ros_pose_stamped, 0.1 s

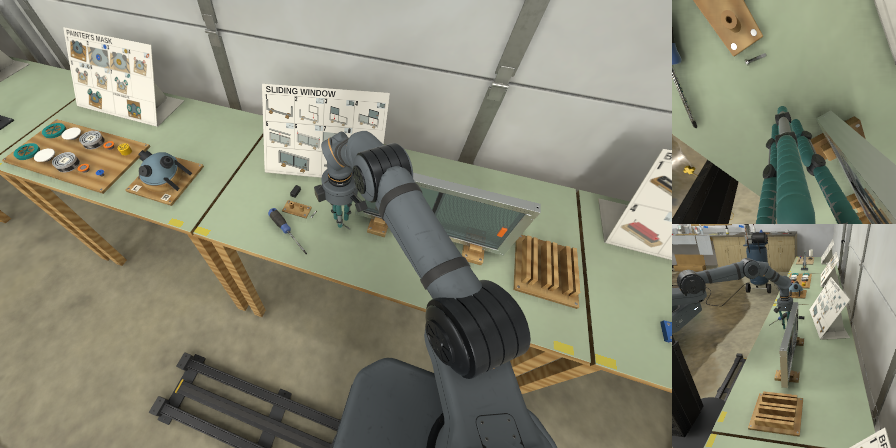R 584 389 38, 5 -1 -100, 97 22 4, 22. Base. Camera 8 194 880, 54 20 -82, 34 -94 0
pose: {position: {x: 0.5837, y: 0.3886, z: 0.0382}, orientation: {x: 0.623, y: 0.782, z: 0.011, w: 0.022}}
gripper: {position: 0.0223}
base: {forward: 0.0000, left: 0.0000, turn_left: 0.000}

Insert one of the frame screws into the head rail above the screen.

pose: {position: {x: 0.5853, y: 0.3886, z: 0.0347}, orientation: {x: 0.623, y: 0.782, z: 0.011, w: 0.022}}
